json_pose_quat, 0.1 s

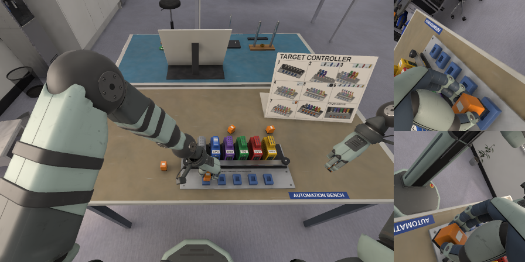R 386 -443 975, 1 1 -100, -50 87 0, 17, tips 13 25 104, 20 54 105, 5 54 105, -8 36 47. L 387 -42 887, 5 11 -99, 5 99 11, 17, tips 14 -24 104, 20 -54 105, 6 -53 105, -8 -36 46. Base. Head 0 53. Camera 129 -3 1493, 61 0 -80, 0 -100 0
{"right": {"position": [0.386, -0.443, 0.975], "rotation": [0.007, -0.256, 0.967, 0.003], "gripper": 0.017, "thumb": [0.013, 0.025, 0.104], "index": [0.020, 0.054, 0.105], "middle": [0.005, 0.054, 0.105], "ring": [-0.008, 0.036, 0.047]}, "left": {"position": [0.387, -0.042, 0.887], "rotation": [0.023, 0.027, 0.998, 0.057], "gripper": 0.017, "thumb": [0.014, -0.024, 0.104], "index": [0.020, -0.054, 0.105], "middle": [0.006, -0.053, 0.105], "ring": [-0.008, -0.036, 0.046]}, "base": [0.000, 0.000, 0.000], "head": [-0.002, 0.918]}

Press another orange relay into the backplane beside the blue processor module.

{"right": {"gripper": 0.002, "thumb": [0.015, 0.040, 0.099], "index": [0.019, 0.046, 0.102], "middle": [0.005, 0.046, 0.101], "ring": [-0.008, 0.035, 0.048]}, "left": {"position": [0.389, -0.041, 0.878], "rotation": [0.018, 0.023, 0.998, 0.057], "gripper": 0.002, "thumb": [0.016, -0.041, 0.099], "index": [0.019, -0.045, 0.102], "middle": [0.005, -0.044, 0.102]}}
